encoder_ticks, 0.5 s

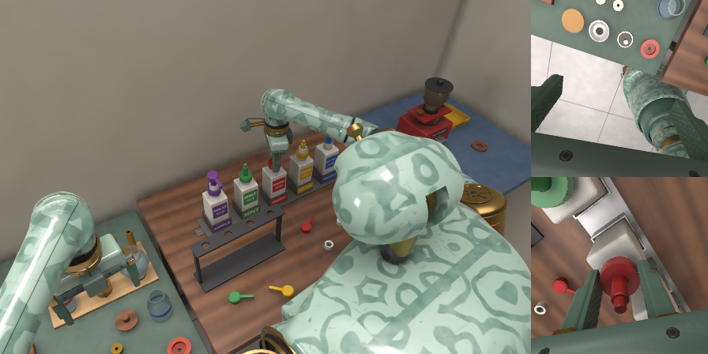R joints 78 26 -61 64 106 -121 9, 614 -234 162, 1 0 -100, 89 -45 1, 36. L joints 116 73 -88 120 152 -130 96, 388 339 329, 0 0 -100, -1 -100 0, 110. Torso joints 306. Base. Camera -65 345 993, 55 -44 -71, -61 -79 2
2940,2349,1352,2772,3256,669,2153,36,3370,2880,1046,3419,3774,567,3139,110,306,0,0,2048

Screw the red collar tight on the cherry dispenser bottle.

2977,2358,1276,2758,3294,717,2838,30,3369,2880,1046,3418,3774,567,3138,110,306,0,0,2048
